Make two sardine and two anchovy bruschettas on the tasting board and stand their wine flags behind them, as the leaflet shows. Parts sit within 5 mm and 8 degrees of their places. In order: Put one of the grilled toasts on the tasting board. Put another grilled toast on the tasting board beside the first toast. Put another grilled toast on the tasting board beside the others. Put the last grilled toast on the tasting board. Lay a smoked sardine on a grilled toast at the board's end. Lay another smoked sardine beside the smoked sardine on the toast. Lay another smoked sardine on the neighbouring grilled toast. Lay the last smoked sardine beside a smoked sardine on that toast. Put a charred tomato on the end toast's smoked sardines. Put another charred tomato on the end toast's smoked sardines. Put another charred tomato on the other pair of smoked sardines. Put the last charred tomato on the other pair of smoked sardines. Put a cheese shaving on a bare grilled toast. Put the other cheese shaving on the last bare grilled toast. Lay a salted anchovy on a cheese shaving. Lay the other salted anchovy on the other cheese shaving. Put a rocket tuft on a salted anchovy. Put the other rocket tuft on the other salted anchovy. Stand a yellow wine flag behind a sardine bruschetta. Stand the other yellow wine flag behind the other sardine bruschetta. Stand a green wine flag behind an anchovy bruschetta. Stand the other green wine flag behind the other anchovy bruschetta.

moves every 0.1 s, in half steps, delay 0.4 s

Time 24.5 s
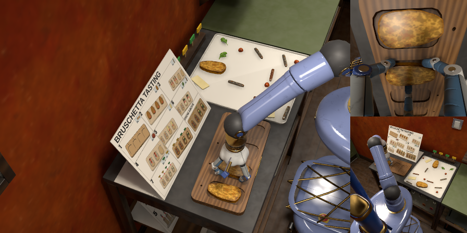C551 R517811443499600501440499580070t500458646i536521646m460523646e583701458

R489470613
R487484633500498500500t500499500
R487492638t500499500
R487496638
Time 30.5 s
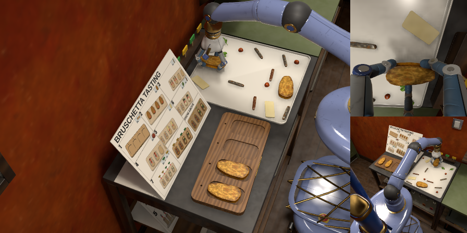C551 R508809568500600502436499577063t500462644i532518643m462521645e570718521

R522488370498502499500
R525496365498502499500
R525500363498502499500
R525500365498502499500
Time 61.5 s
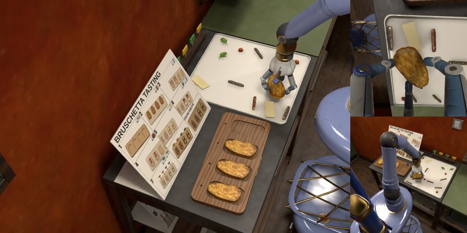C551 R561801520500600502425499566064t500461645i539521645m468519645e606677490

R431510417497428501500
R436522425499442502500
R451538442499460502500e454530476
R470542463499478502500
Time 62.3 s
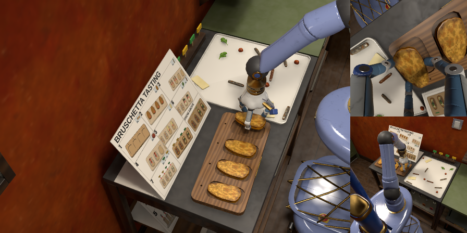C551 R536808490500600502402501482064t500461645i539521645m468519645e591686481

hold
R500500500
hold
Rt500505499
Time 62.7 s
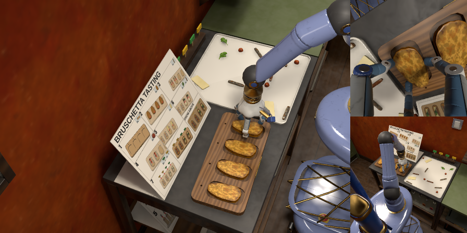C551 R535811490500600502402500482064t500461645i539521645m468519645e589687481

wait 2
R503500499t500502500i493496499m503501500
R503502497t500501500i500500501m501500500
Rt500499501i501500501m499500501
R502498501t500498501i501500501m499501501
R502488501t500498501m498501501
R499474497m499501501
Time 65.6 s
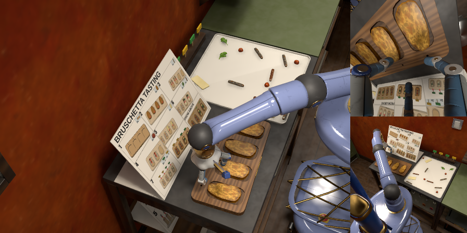C551 R497799440508597524402512485075t500455646i540522646m461523646e568728454

R503538499
R500538500
R500532500
R500522500
R503510499
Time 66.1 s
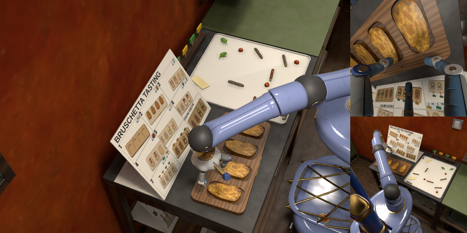C551 R497804440508597524402512485075t500455646i540522646m461523646e567730453

R505502498
R507500499
R507500499
hold
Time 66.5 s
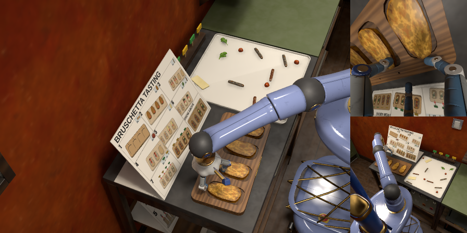C551 R497809440508597524402512485075t500455646i540522646m461523646e567731453

R500498500
R497484501
R497470503
R495454502
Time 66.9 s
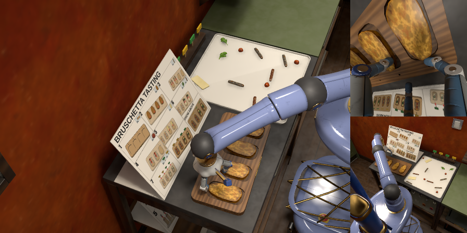C551 R498809440508597523402511485075t500455646i539523646m461523646e568730452

R495450502
R497466503
hold
R500498500
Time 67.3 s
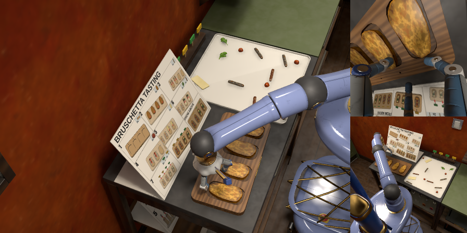C551 R498805440508597523402511485075t500455646i540522646m461523646e568728453

hold
hold
hold
hold
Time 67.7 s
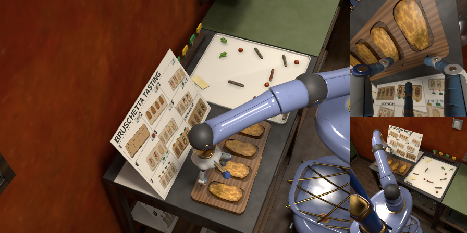C551 R497799440508597524402512485075t500455646i540522646m461523646e568728454

R507500520498496499500t500506494i495498495m506496493
R514502545498492499500t500510490i490495489m511493487e517446511
R522500577496486498500t500513488i488494487m511494488e525424524
R529502601493480497500t500511492i490494491m510495493e529414540
R537502622491472496500i491495496m508496498e530412558
R540502632491468496500i497498499m503498499e528422568
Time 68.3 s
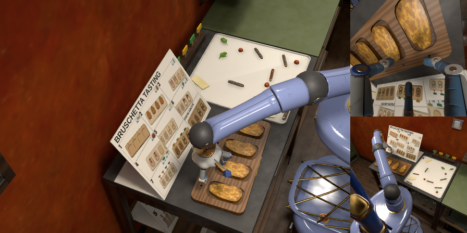C551 R498799444508597523402512482061t500461641i534520641m468519640e569722455

R542502637490464498500t500503500i496498500m503498500e526432576
R540504636488462497500t500498502i498499499m502498499
R543504635488460497500t500496502i495497498m505497498
R541502635490460498500t500503499i499499500m501500500
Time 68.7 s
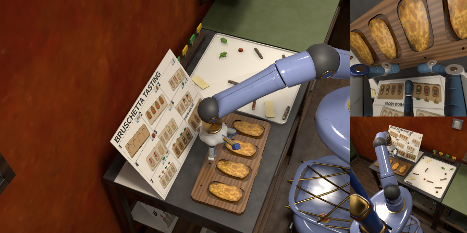C551 R506800472505598517409512460038t500472633i523513633m478513633e575705466

R540502636490460498500
R540504636490460498500m498501501
R540506636492462499500
R539504634493466501500
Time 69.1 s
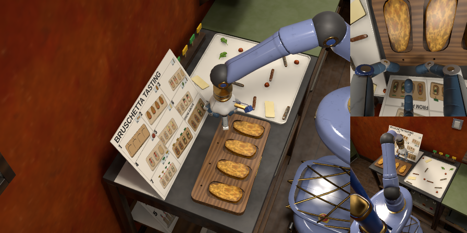C551 R515801500503599510425509435033t500473634i520511632m481511632e581694484

R538504625493470501500
R535504613493474501500
R526504587496482500500
R518502560499490502500e504506526
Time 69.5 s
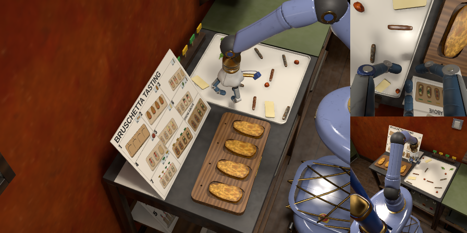C551 R524802529501600504444504417032t500476633i520512632m479512633e585691502

R509500530
R502498510500498500500
hold
hold
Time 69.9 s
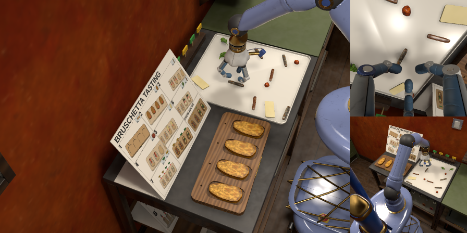C551 R529803545500600501455501411032t500476633i520512632m479512633e587692513

R500500500
hold
hold
R497522501
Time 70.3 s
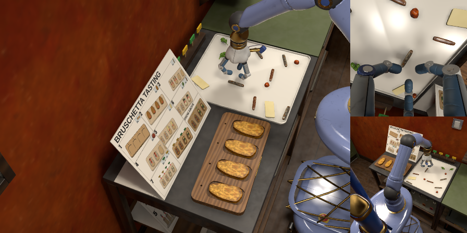C551 R529803546500600501455501411032t500476633i520512632m479512633e587693514

R497548501
R495570502
R497574501502502501500
R500560500
R500538500
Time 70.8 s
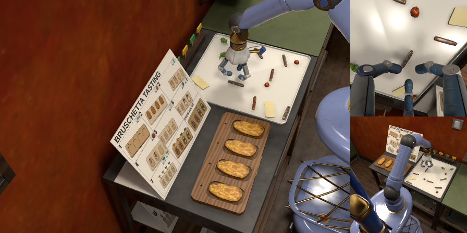C551 R529808546500600500455501411032t500476633i520512632m479512633e585695515

R500516500
hold
hold
Rt500505500i496498500m504497500
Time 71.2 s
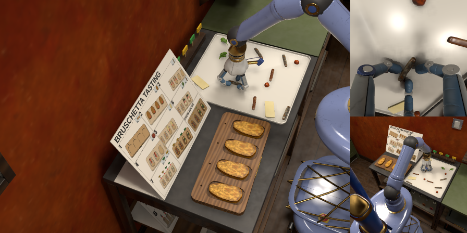C551 R528821546500600501454501411032t500476632i520512632m480512632e580701517

Rt500510500i492496500m508495500
Rt500501499i498499499m502499499
Rt500502498i495497497m505497497
Rt500503497i494496496m506497496
hold
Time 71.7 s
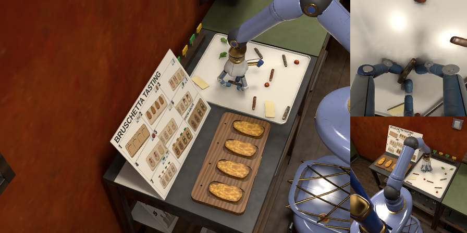C551 R528821546500600501454501411027t500479632i519511632m481511632e580701517

R500500500t500504499
Ri497498499m503498499
R500498500t500504499
R500492500t500504499m502497499
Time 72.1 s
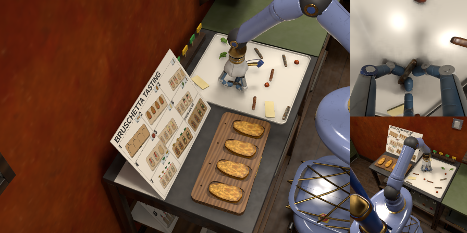C551 R528821546500600501454501411015t500483630i512507629m488508629e580701517

R500484500t500505499i498497500m503497499
R500476500i498497499
R500474500
R500474500t500505498i497496498m503496498
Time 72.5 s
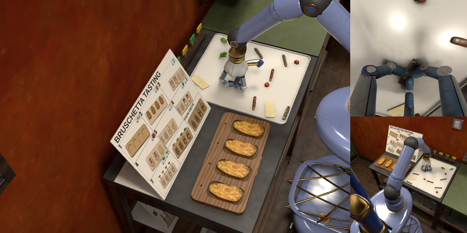C551 R528820546500600501454501411012t500483631i510508629m490508629e580701517

R500480500
R500490500
hold
hold
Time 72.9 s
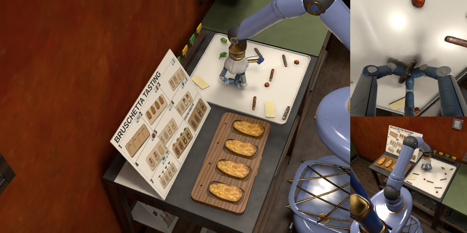C551 R528815546500600501454501411011t500484632i509508630m491508630e582698516

R500478496500502500500
R499458487500508500500
R495444456500526500500
R488446425498546499500
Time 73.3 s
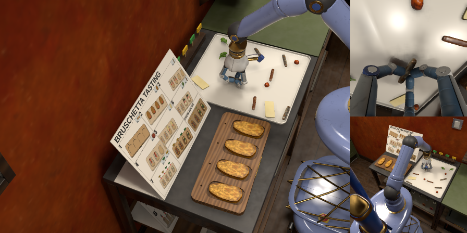C551 R528814546500600501454501411010t500484632i509507631m492508630e583698516

R485460398498564499500
R483478386500574500500
R483492382500580500500i498497498m501496498
R482498384498584499500
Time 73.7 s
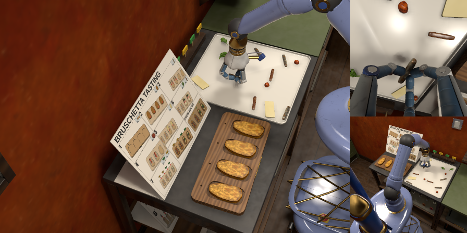C551 R526803535500600501434501425010t500484632i509507631m492508630e586692509

R484500389498584499500t500504498e493502425
R485500392498584499500e495506424
R485500392500586500500
R484500393499588502500
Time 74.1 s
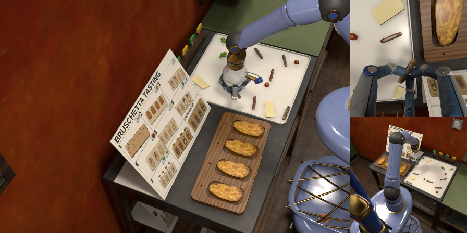C551 R522801510500600501403500474010t500485632i509508631m492508630e586690493

R484500395499588502500
R485500396498588499500
R484500395498588499500
R484500393499588502500
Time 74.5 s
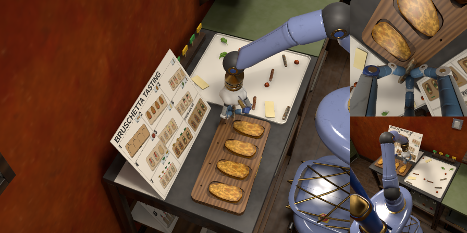C551 R519801490500600501404499528010t500484632i509508631m492508630e585691478

R484500393499586502500
R484500389500586500500
R483502386498584499500
R484502385499582502500
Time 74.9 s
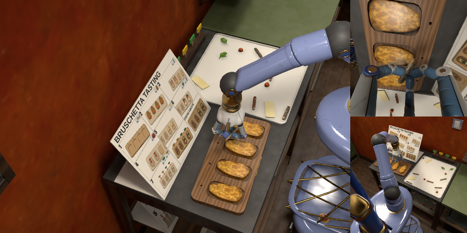C551 R515801465500600501447499585010t500484632i509508631m492508630e585696463

R483506380499578502500e504554430
R483514380499572502500
R485532398497556501500
R488546425497538501500
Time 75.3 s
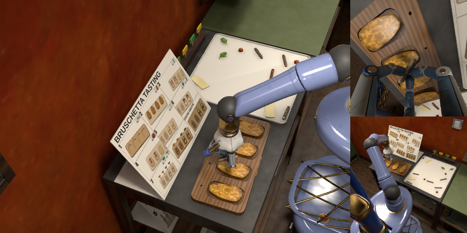C551 R511801441500600501505499600010t500484632i509508631m492508630e586704449

R494546463497520501500
R497536488499506502500
R499518502
R499508502
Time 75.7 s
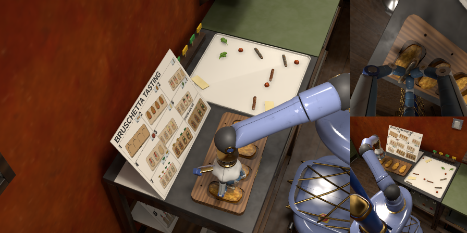C551 R509807422500600501538499593010t500484632i509508631m492508630e584717438

hold
hold
hold
hold
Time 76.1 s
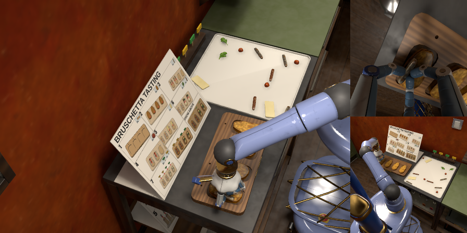C551 R508812421499600501540499591010t500484632i509508631m492508630e583720437

hold
R501500503t500503498i499497498m500497499
R500502504t500498500i504500500m495500501
R498502504500498500500t500493501i510503501m489503502
R499498502t500492501i511504502m488504502
R500488500i509504502
R501474503i504502501
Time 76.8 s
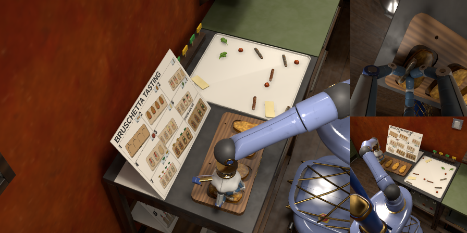C551 R508813421499600501540500592013t500483632i511508631m490508631e583720437

R506458522500496500500
R513448547500488500500
R522456586500476500500
R533472618501464498500
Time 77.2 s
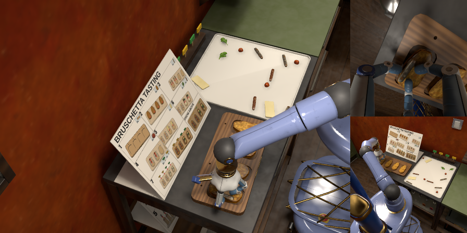C551 R508810421499600501540500592031t500476633i520512633m480512632e584719437

R536488635501454498500
R537496637503450499500e513444557
R539500638503446499500e509452560
R540500636503442499500
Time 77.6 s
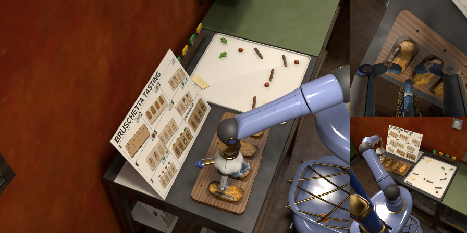C551 R513802438499600500524500597032t500476633i520512633m479512632e588705445

R537500637503440499500
R536500637501440498500
R536500635501438498500
R536500635503436499500
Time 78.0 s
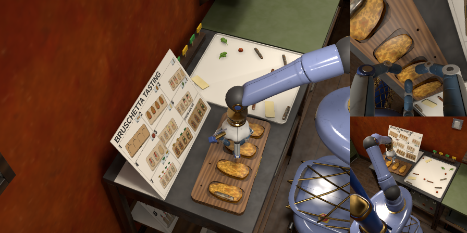C551 R522801470499600501480499598032t500476633i520512633m479512632e590694459

R537502633503436499500
R537502633501436498500
R537500633501436498500
R536500635501436498500
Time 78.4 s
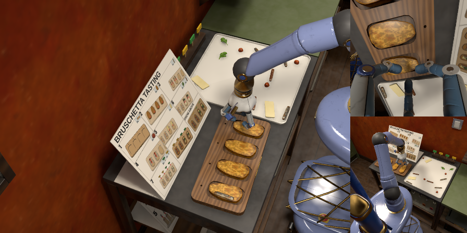C551 R529802495499600501443499582032t500476633i520512633m479512632e590688476

R535502632503438499500
R537502633502438501500e499506569
R538500636500440500500
R536500635501444498500
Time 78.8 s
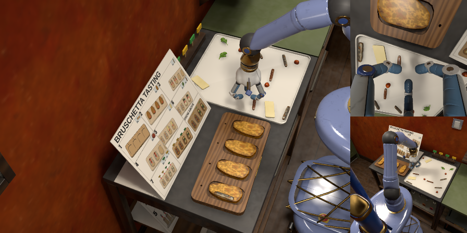C551 R538802527501600500410500543032t500476633i520512633m479512632e591686492

R536500637502446501500
R536502635502448501500
R536502630502454501500
R531502615500462500500
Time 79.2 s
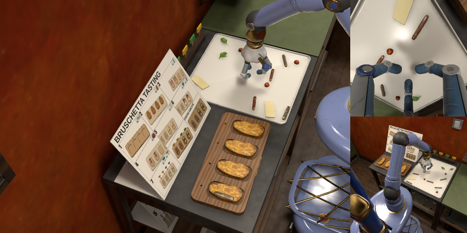C551 R545802552501600500400501506032t500476633i520512633m479512632e591688508

R523500588502474501500
R517500562503484499500
R508500532503492499500
hold
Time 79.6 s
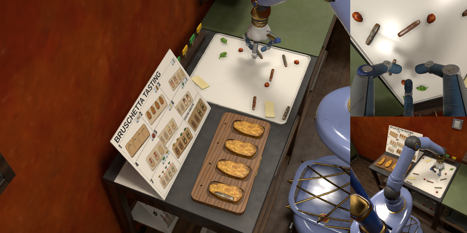C551 R553803579501600500404501473032t500476633i520512633m479512632e593693525

hold
hold
hold
hold
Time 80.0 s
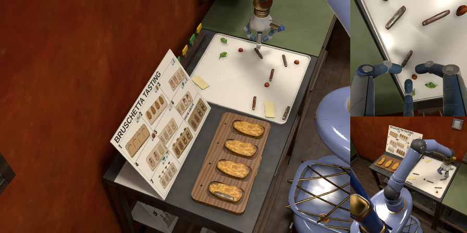C551 R555803587501600501406502466032t500476633i520512633m479512632e593696530

hold
R504502502500486500500
R507506503500470500500
R509512504500452500500
R506516500499436502500
R506520502500420500500
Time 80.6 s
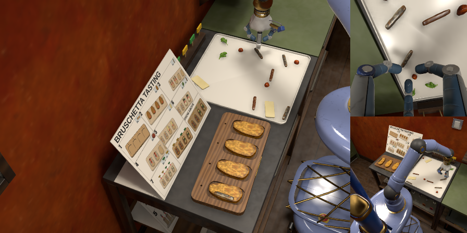C551 R555803587501600501406502465032t500476633i520512633m479512632e594696530

R506522502500412500500
R504524502500412500500e511508520
R504528500500420500500
R503544499500450500500
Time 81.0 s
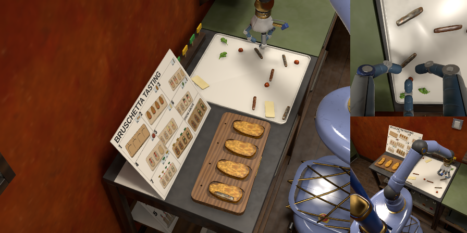C551 R557806588501600501427501431032t500476633i520512633m479512632e597696534

R500556500
R500550500500498500500
R500530500
R500512500
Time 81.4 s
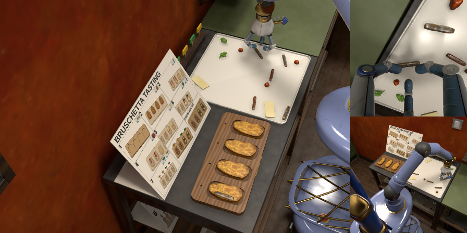C551 R558813588501600501481501402032t500476633i520512633m479512632e598699539

R500504500
hold
hold
Rt500506500i496498500m505498500
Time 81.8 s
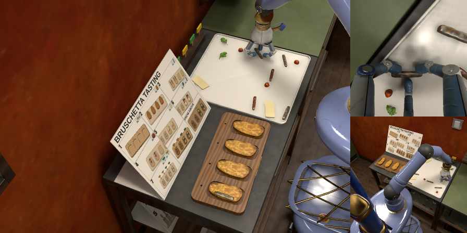C551 R558821588501600501482501402032t500476633i520512632m479512632e596703541

Rm509495500
Rm504498500
Rt500503500i496498500m504498500
Rt500503500m500500501
Rt500503500i499499500
Rt500499499i499500499m502499499
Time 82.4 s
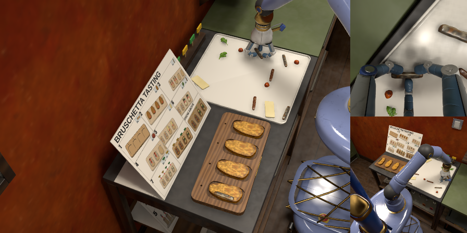C551 R558821588501600501482501402022t500481632i517510632m485509632e596703541

Rt500501498i496498498m505497497
R501498498t500503497i494497496m507495495
R502492501m507496496
R500484500t500504498i494498497m507496496
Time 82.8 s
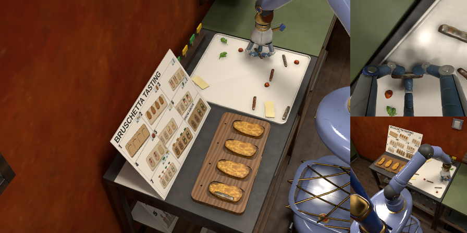C551 R558821588501600501482501402019t500483632i515509632m485509632e596703541

R500478500
R500474500t500503499
R500474500
R500480500
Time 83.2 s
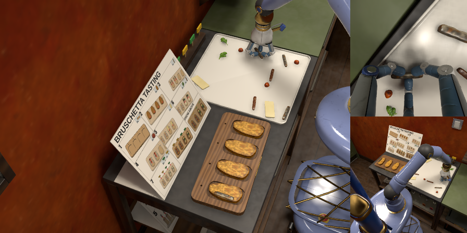C551 R558820588501600501482501402015t500484631i513506630m486508631e597702541

hold
hold
hold
R498478495
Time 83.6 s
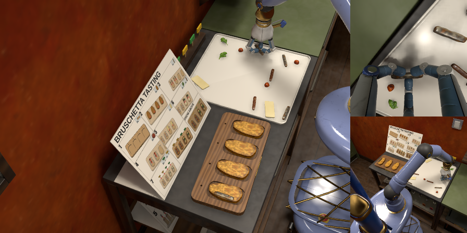C551 R558814588501600501482501402014t500485631i513505630m486508632e598699539

R495456485500504500500
R487442453500516500500
R477444421500530500500
R467460388498538499500m507495496
